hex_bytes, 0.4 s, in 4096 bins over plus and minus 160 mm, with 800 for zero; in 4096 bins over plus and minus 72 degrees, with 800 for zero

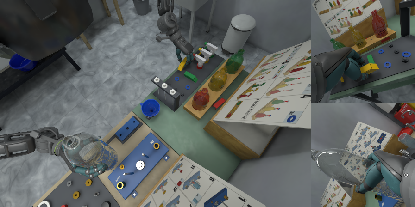R -226 472 50, 96 -10 26, 27 7 -96, 74, tips 12 3 124, 21 92 125, 4 92 125, -11 95 122. L 96 656 545, 5 99 -13, -82 11 56, 18, tips 15 -31 124, 24 -63 125, 6 -64 125, -10 -42 56. Base. Camera 710, -8 91 41, 100 9 0

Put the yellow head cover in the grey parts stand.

8008008008008008006338008008008008008008008008008008008007E17F0854800800800F76800800800800800800800800800800800800800800800
